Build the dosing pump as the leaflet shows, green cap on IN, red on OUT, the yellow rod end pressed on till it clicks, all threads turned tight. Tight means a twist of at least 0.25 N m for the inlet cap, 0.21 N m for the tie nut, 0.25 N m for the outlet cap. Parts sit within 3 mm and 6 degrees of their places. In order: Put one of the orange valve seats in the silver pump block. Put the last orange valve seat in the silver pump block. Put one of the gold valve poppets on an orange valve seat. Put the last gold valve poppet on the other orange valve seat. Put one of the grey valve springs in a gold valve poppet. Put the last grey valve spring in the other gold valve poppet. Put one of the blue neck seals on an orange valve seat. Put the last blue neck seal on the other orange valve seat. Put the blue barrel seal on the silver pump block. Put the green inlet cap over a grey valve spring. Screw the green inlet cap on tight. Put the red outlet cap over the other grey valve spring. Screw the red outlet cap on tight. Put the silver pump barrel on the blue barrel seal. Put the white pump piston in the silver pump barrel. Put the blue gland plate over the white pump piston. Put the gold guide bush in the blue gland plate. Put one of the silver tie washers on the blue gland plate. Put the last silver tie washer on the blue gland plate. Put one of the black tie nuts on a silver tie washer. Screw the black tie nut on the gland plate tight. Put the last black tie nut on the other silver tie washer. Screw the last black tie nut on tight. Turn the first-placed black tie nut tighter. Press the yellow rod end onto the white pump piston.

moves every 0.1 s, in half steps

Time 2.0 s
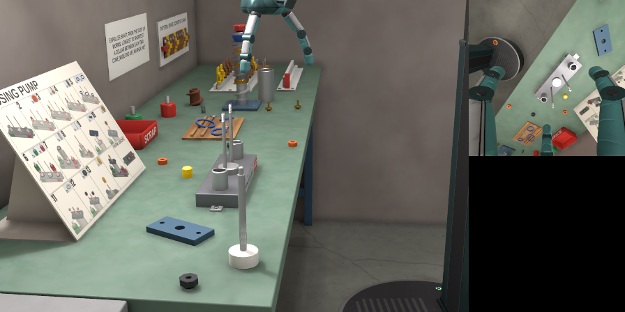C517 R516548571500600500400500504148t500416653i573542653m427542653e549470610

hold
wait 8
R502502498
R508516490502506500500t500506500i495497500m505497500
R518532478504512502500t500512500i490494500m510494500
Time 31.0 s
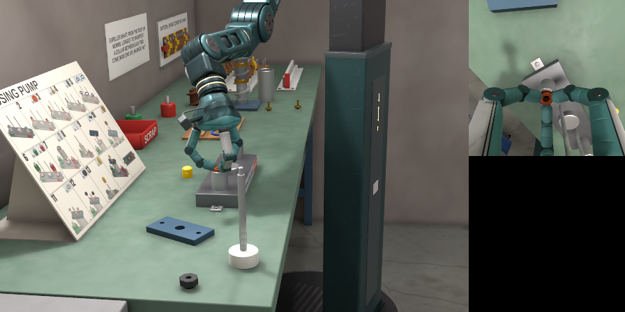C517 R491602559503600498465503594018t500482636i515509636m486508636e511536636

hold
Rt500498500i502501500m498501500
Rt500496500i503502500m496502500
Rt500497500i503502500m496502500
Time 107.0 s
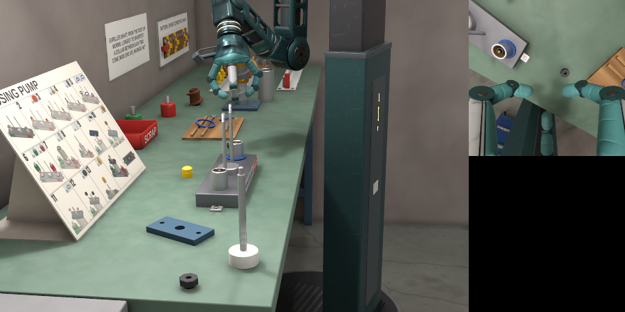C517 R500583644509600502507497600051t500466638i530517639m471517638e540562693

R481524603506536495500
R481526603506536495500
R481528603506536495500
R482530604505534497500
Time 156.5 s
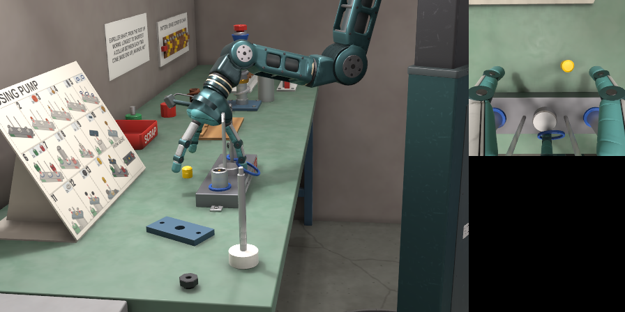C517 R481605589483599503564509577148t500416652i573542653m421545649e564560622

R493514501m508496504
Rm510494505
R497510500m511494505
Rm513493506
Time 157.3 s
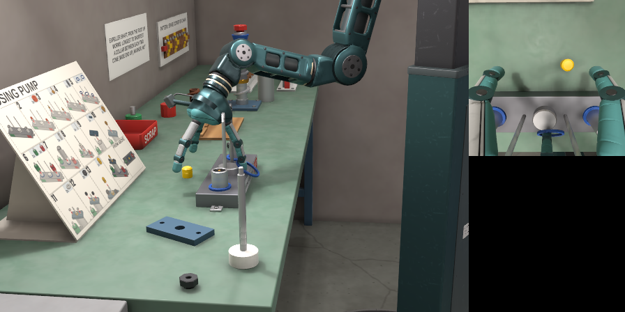C517 R482605589484599503564508577148t500416652i573542653m424544652e563560622

R494478499m515491506
R492478499
R486484499m515492505
R482492500
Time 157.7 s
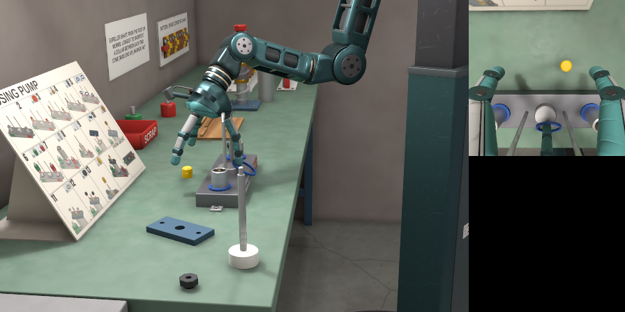C517 R481601588483598503563509577148t500416652i573542653m431540654e563559622

R477498501
R473500499m509495503
R473502499m504498501
R476502499m502499501
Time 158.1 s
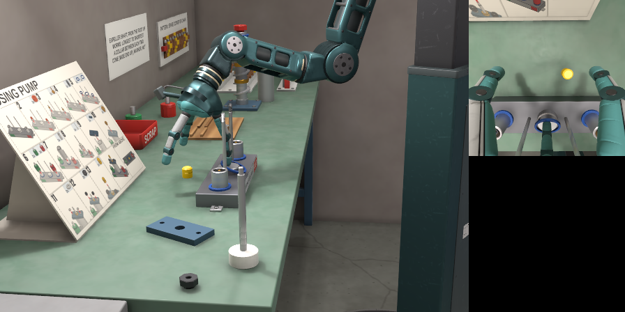C517 R475601588483599503564509577146t500416652i573542653m435538656e558558621

R478502502m501500500
R480502504m499501499
R483502504m498501499
R488502505m498501499
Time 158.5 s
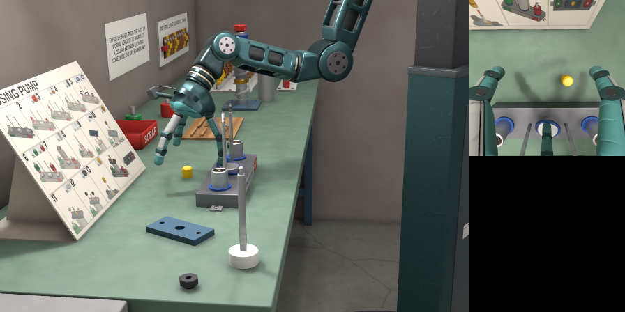C517 R472601588483599503564509577148t500416652i573542653m430540654e555557620

R491500505m499501500
Rm499500500
hold
hold
R501490504
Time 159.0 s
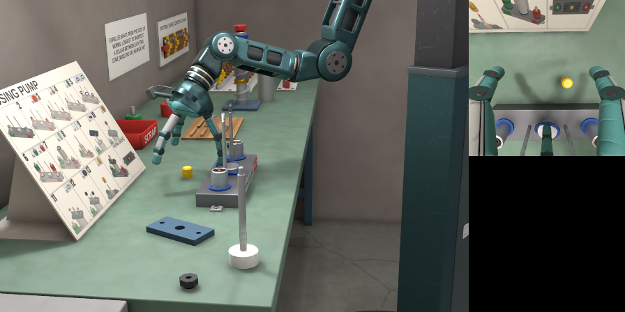C517 R471601589483598503564509576148t500416652i573542653m427542652e554557620

R501482507
R493486514m501500500
R487498519m499500500
R489508515
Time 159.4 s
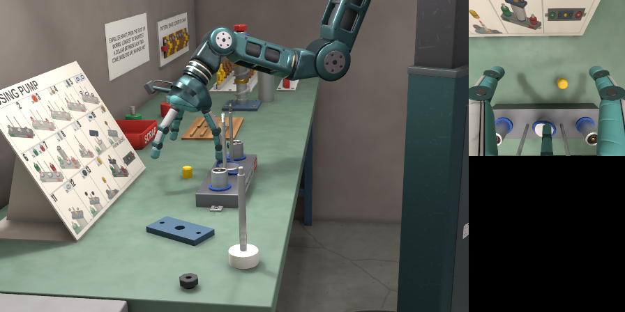C517 R470598592482598503564509577148t500416652i573542653m428541653e553556621

R494512505
R496514501
R498520501
hold
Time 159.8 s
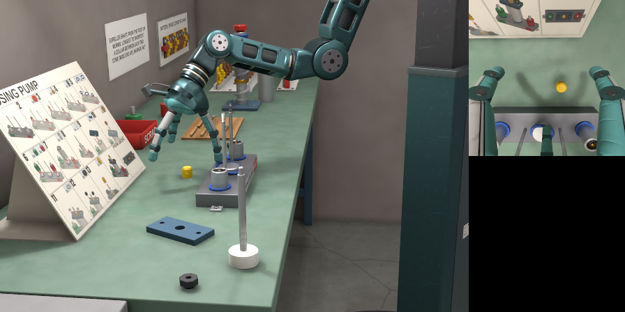C517 R468600592483599502564509577148t500416652i573542653m425543652e552556621

hold
R501512502m503498501
hold
Rm504498501
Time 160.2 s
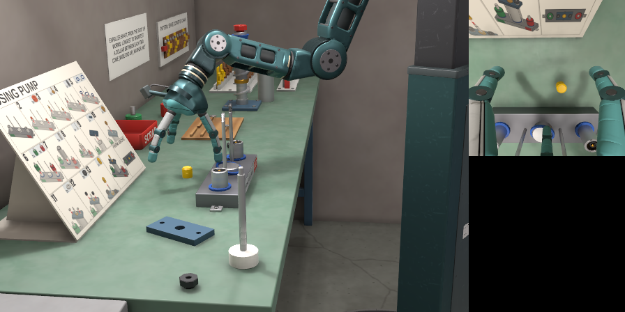C517 R468600593484599502564509577148t500416652i573542653m425543651e552556621

R498516501
R497520503m505497502
R495524504
R493520501m505497503
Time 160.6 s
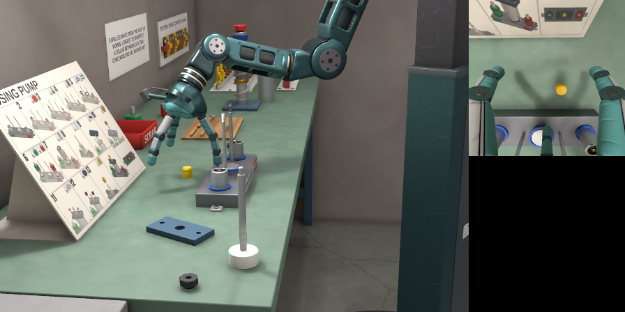C517 R468603593484599502564508577148t500416652i573542653m426543651e551556621

Rm505497503
Rm507496503
Rm508496503
R500506500
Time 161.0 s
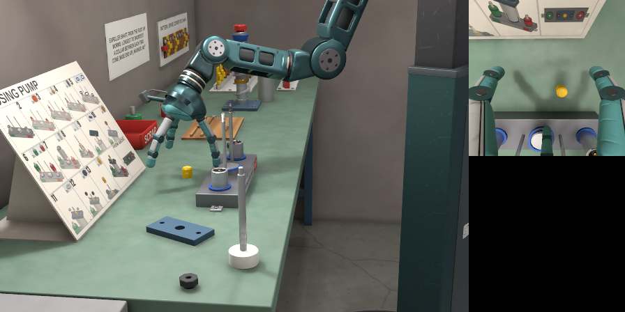C517 R467603593484599502564509577148t500416652i573542653m425543651e551556621

Rm508495504
R499512498
R499514498m509495504
R500514500
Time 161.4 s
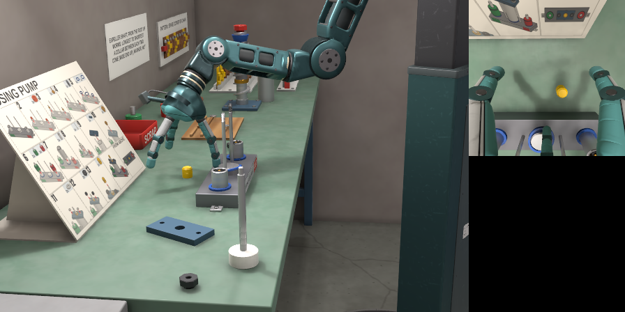C517 R467604593484599502563509577148t500416652i573542653m425543652e551555621

R500512500m510494504
R502502499
R502492499m511494504
R502478499
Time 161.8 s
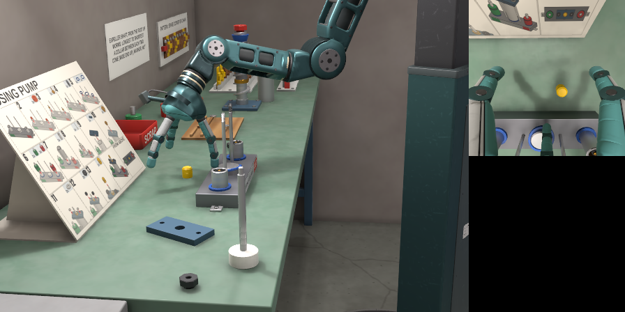C517 R467603593484599503564508577148t500416652i573542653m432539655e551556621

R510472497m498501499
R522474489m493504498
R534482482m493504497
R544490474
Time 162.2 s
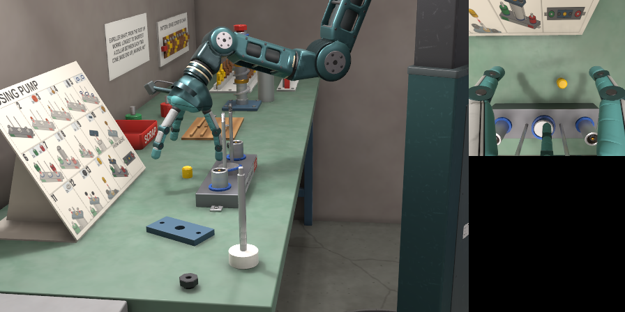C517 R471598591482598503564509577148t500416652i573542653m429541654e555557621

R548500473m498501499
R542506479
R533508486
R518506493
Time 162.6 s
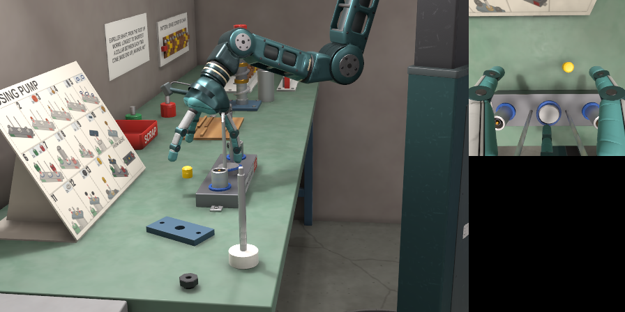C517 R480599586482598503564509577148t500416652i573542653m427542653e562559621

hold
R500502500
hold
hold
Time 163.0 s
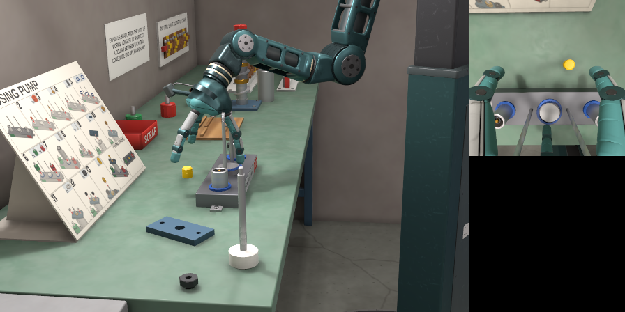C517 R481599586482598503564509577148t500416652i573542653m427542653e562559621

R501506502
R501514502
R500516500
R497514500
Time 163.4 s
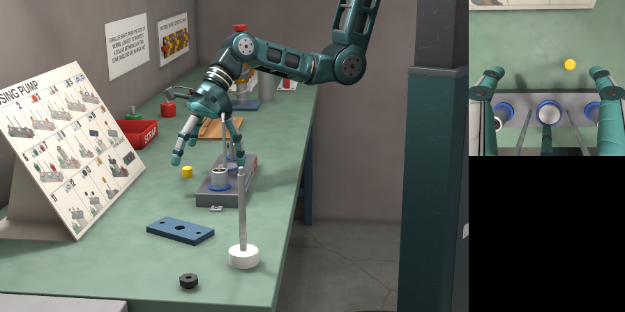C517 R481601586482598503564509577148t500416652i573542653m426542652e563559621

R497514500
R498516501
R500514500m502499501
R500514500
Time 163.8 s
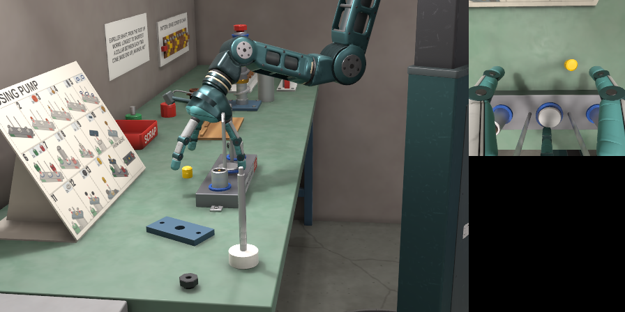C517 R481603586483599503564509577148t500416652i573542653m424544651e563559621

Rm504497502
Rm505497502
Rm506497502
Rm506496503
R500502500m507496503
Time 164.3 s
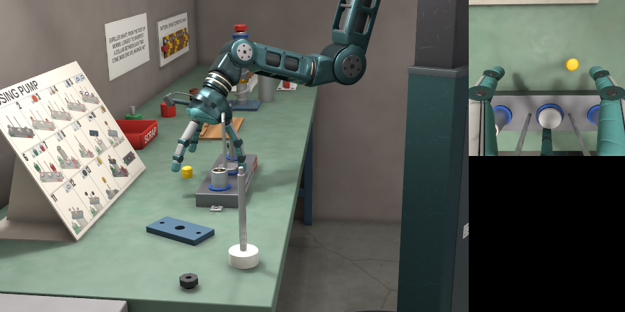C517 R481604586483599503564509577148t500416652i573542653m424544651e563559621

R500492500
R501482502m507496503
R498476501m507496503
R494478502
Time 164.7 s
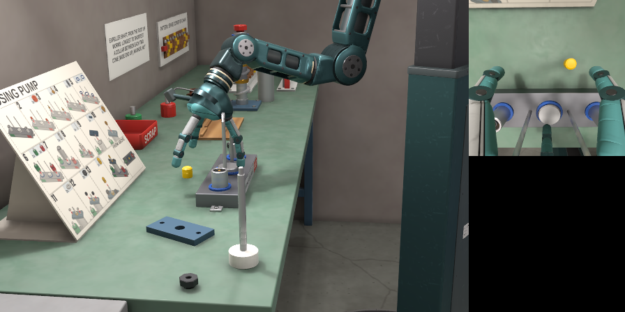C517 R482601586483598503564509577148t500416652i573542653m429541653e563559621

R471486503m502499501
R450494502m497502499
R440498500m496502498
R443504497m496502498
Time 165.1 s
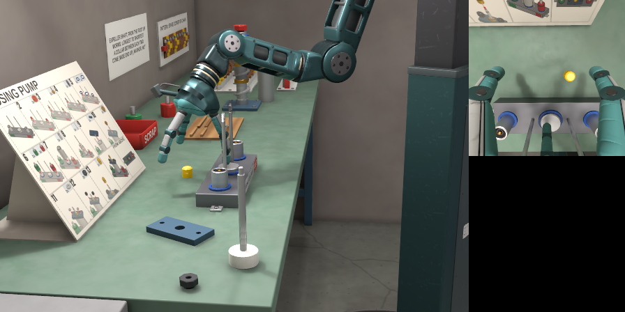C517 R473599586482598503564509577148t500416652i573542653m429541653e555557619

R463510496
R483514498
R496516501
R498514501
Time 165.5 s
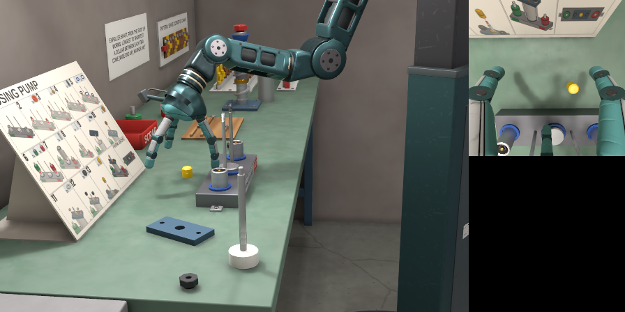C517 R467602586482598503564509577148t500416652i573542653m427542652e551555618

R498514501
R497516500
R500514500m500500501
R501512502
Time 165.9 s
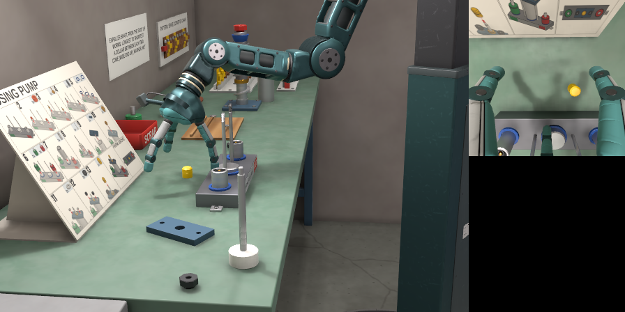C517 R467604586483599502564509577148t500416652i573542653m426543652e550555618

R503510500m502499501
Rm502499501
Rm503499501
hold
R503508500t500503500i497498500m504498501
R503496500503496503500t500509500i492496500m509495501
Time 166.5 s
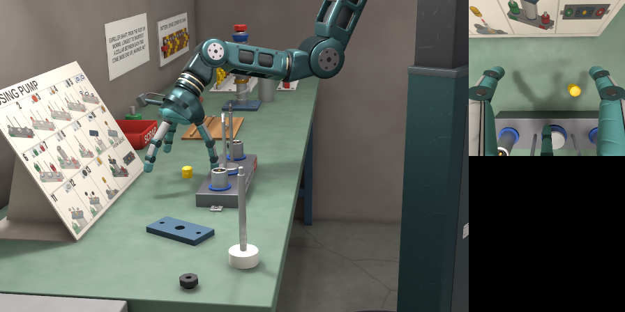C517 R467604586484599502564509577148t500416652i573542653m426543652e550555618

R503480503503488503500t500512500i490494500m511493501
R504460507504474505500t500510500i491495500m510494500
R506448516507462502500t500508500i491495499m509495499
R507448531508454501500t500505500i491495499m509495499
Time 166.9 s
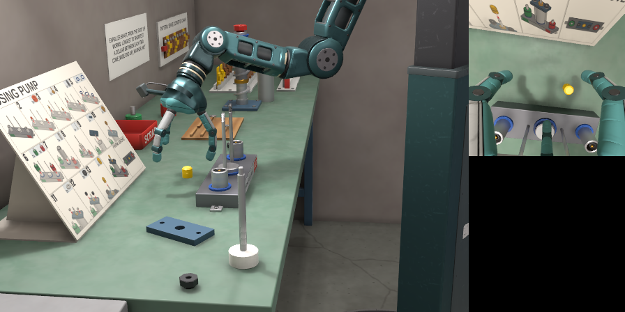C517 R468597588482598503549507587123t500430653i560535653m440535653e549554619

R507454543509448498500t500505500i491495500m509495500
R503466554509446498500t500505500i489494500m510494500
R498478561509448498500t500507500i489494500m511494500
R501488561510452497500t500508500i490494500m510494500
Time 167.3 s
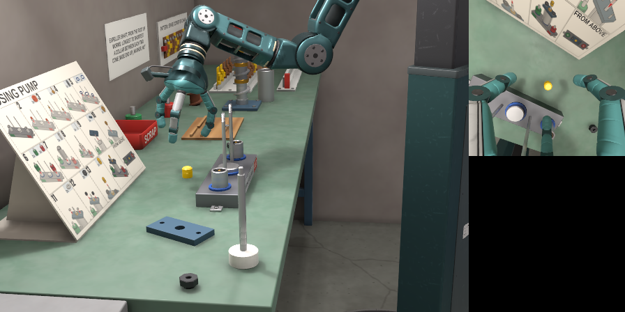C517 R468589599481598502512500599100t500437653i548528652m451528652e544552624

R504492556509456498500t500509500i490494500m510494500
R509494542507464499500t500508500i490494500m510494500
R509496526506476501500t500508500i495497500m509495500
R506498513504488499500t500508500i496497500m504497500
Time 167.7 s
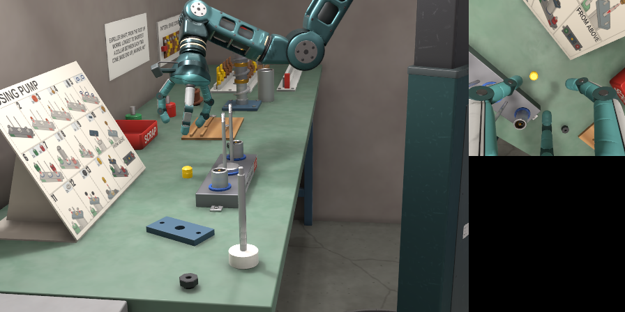C517 R470588608481598502485495599076t500447653i537522652m463521652e541551627

Rt500511500i497498500m503498500
R500500500t500504500i499499500m501499500
Rt500507498i489493497m512493497
Rt500502500i499499500m501500500
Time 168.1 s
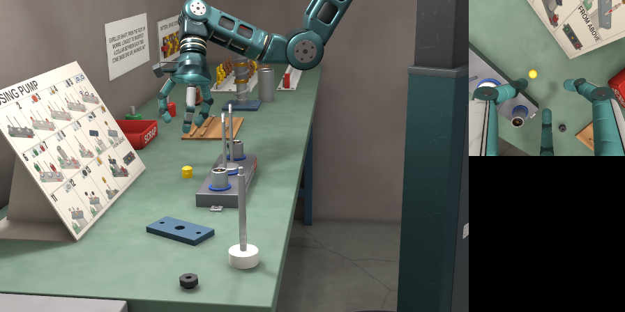C517 R470587608482598503483494598064t500456652i534519652m467519652e540551627

Rt500505500
Rt500509499i493496498m506496498 B503500499
Rt500502500i502501500m498501500 B513500497
B528500492
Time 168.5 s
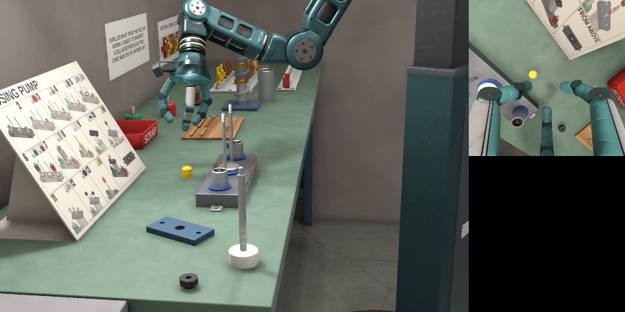C517 R469587608481598503482494598051t500464652i529516651m472516651e539551628

Rt500497501 B541499483
Rm497502501 B551498477
B558498477
B561497478
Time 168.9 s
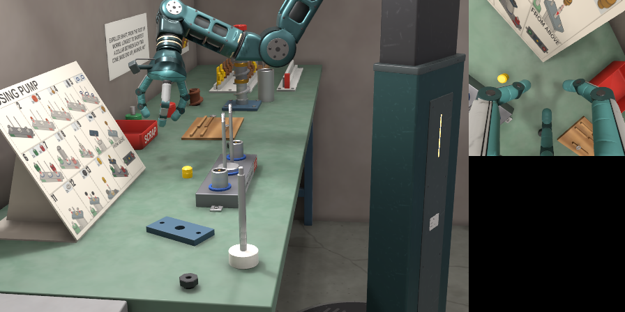C517 R453588626482598503485494599061t500461652i534519652m466519652e523551643

B559497479
B552497483
B543497488
B531497491
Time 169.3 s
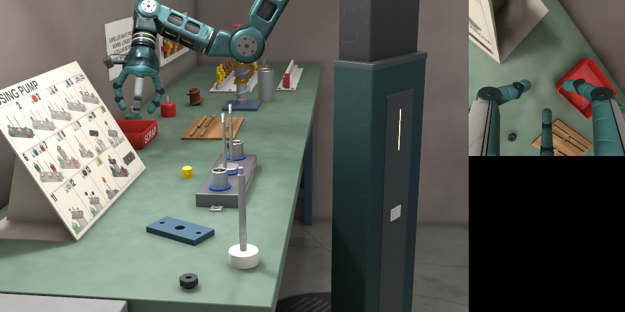C517 R436588649482598504490494599062t500461652i534520652m466520653e507551662

B517498496
hold
hold
hold
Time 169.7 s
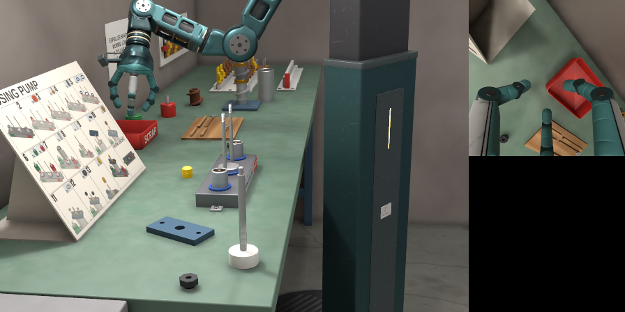C517 R433587653482598504491494599062t500461652i534520652m466520653e505551666

hold
hold
hold
hold
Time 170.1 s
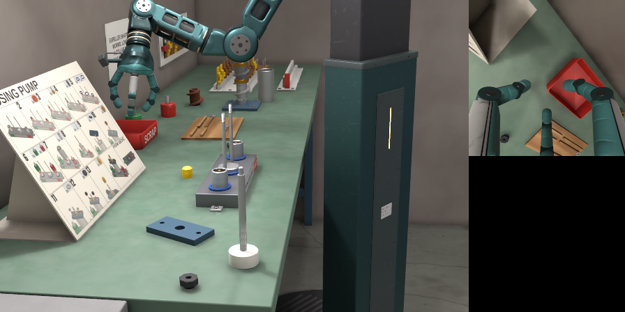C517 R433588652482598504491494599062t500461652i534520652m466520653e505551666

hold
R501480501511502506500 B500500500
R501464510521502510500
R501460530529502513500
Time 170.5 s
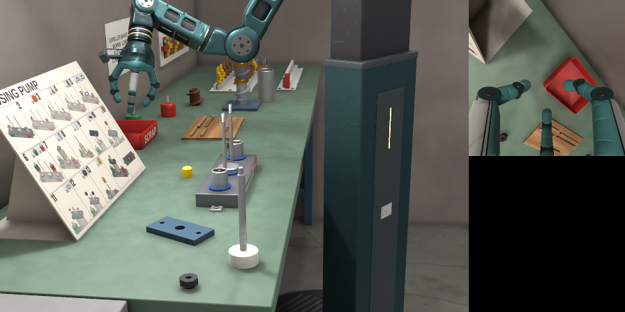C517 R433583653478597512492486599062t500461652i534520652m466520653e505551664

R499464551534502518500
R498478576536502521500
R499494595538502522500
R500510605532502522500
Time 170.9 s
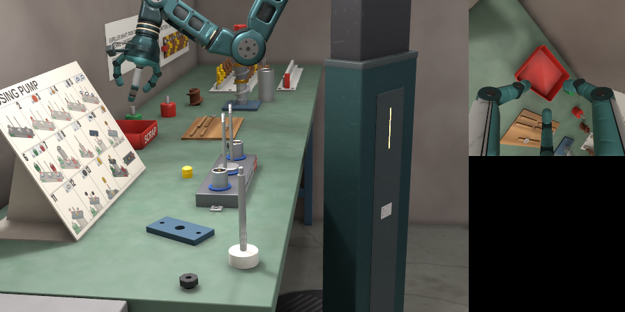C517 R432578669465586536497460592062t500461652i534520652m466520653e510554665

R499520606525502520500
R500526605519502517500
R502530600517496512500
R501528582520480498500
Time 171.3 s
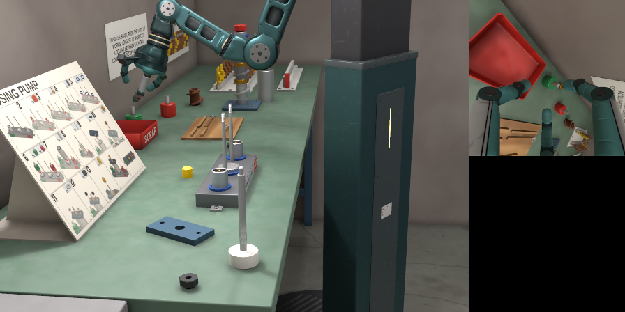C517 R432583692454575549503447585062t500461652i534520652m466520653e519557669

R501522562526464484500
R503518550529454475500
R505518545530452471500
R503516544530452471500
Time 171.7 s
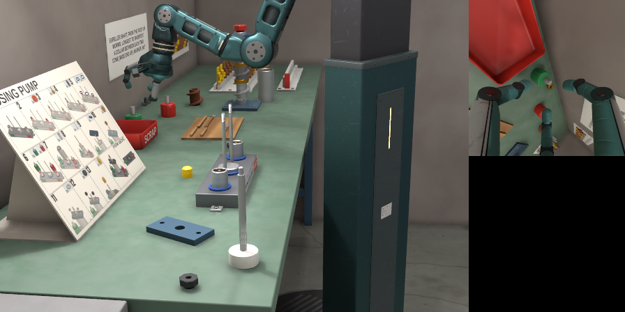C517 R433588705451572549469433568062t500461652i534520652m466520653e516556673

R503516544529452470500
R506518544529452470500
R507518543529452470500
R512520541528450468500
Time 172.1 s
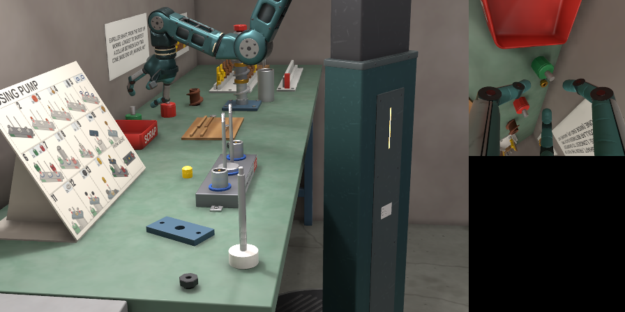C517 R434592714450573546435433535062t500461652i534520652m466520653e513554675

R515518541526450470500
R519518540525450471500
R523516536525450471500
R525506526523452472500
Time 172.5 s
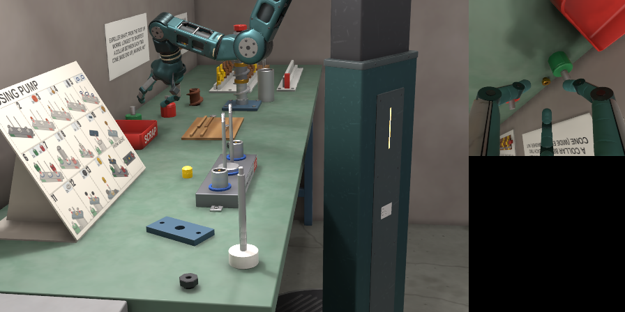C517 R438596723450576541415447494062t500461652i534520652m466520653e513554676

R525490515522456474500
R518474502522454474500
R507460493520450472500
R496454490520448472500
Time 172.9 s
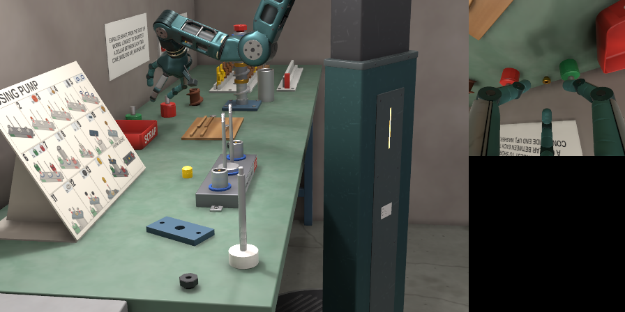C517 R442591724452580536416469456062t500461652i534520652m466520653e516555675

R490454490520446472500
R486454491518444472500
R483454494518444472500
R480452494515446472500
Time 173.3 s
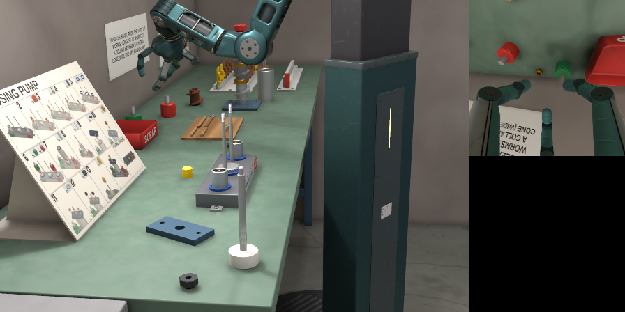C517 R439581722456585528437493423062t500461652i534520652m466520653e513554675

R476448492509450475500
R465434492492468474500
R456422492478486474500
R455434493478496477500
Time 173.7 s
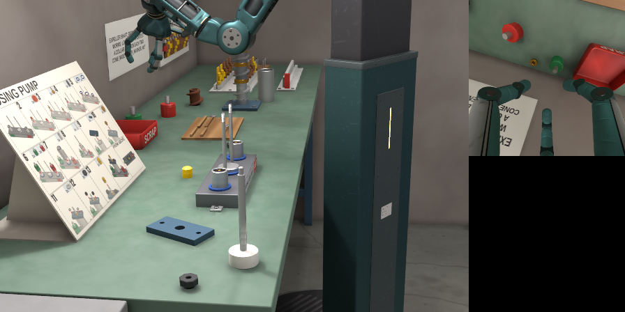C517 R433567720467593515458499409062t500461652i534520652m466520653e499546679

R462462495482498481500
R476492495486500486500
R489512497490500490500
R496512498
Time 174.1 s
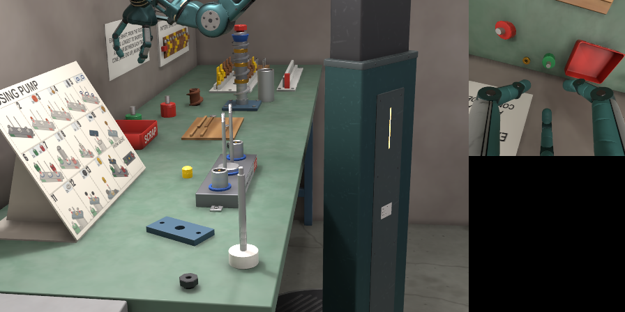C517 R427564719479598504458495409062t500461652i534520652m466520653e488536683

R497504500499500499500
hold
R500500500
R500504500
